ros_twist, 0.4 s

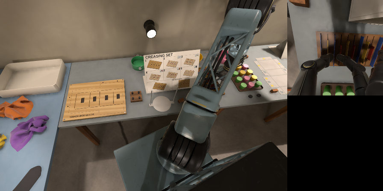R 379 -617 74, 4 -1 -100, 97 -24 4, 6, tips 0 -16 176, 30 125 157, 0 14 178, -30 125 157. Base. Head -25 56. Camera 4 173 923, 50 -23 -83, -42 -91 0

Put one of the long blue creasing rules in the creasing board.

twist: {linear: {x: -0.003, y: -0.001, z: -0.009}, angular: {x: 0.00, y: 0.00, z: 0.00}}
gripper: {position: 0.005}
thumb: {thumb_x: 0.000, thumb_y: 0.000, thumb_z: 0.000}
index: {index_x: 0.000, index_y: 0.000, index_z: 0.000}
middle: {middle_x: 0.000, middle_y: 0.000, middle_z: 0.000}
ring: {ring_x: 0.000, ring_y: 0.000, ring_z: 0.000}
cmd_vel: {linear: {x: 0.000, y: 0.000}, angular: {z: 0.000}}
head: {pan: 0.00, tilt: 0.00}
